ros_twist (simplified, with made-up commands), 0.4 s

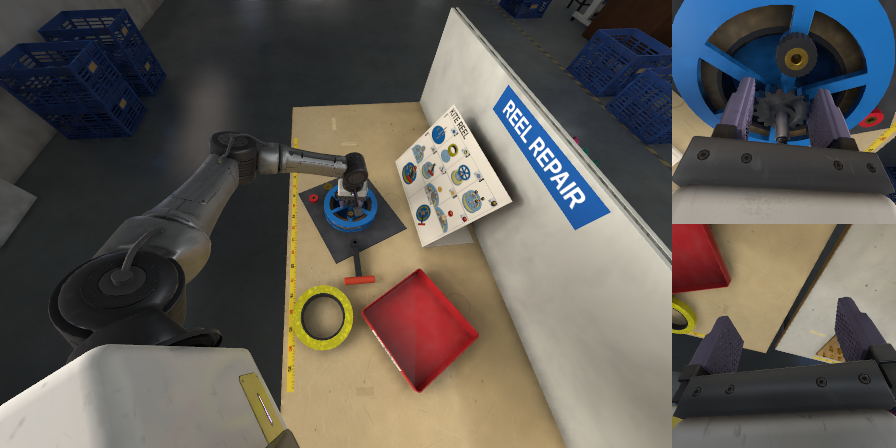R 400 -340 361, 0 0 -100, 0 -100 0, 94. L 532 394 69, 0 0 -100, -77 64 0, 54. Head 52 60. Camera 200 53 742, 30 39 -87, 79 -61 0

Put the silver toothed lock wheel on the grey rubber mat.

right_twist: {linear: {x: 0.000, y: 0.000, z: 0.000}, angular: {x: 0.00, y: 0.00, z: 0.00}}
right_gripper: {position: 0.094}
left_twist: {linear: {x: 0.000, y: 0.000, z: 0.013}, angular: {x: 0.00, y: 0.00, z: 0.00}}
left_gripper: {position: 0.043}
head: {pan: 0.00, tilt: 0.00}
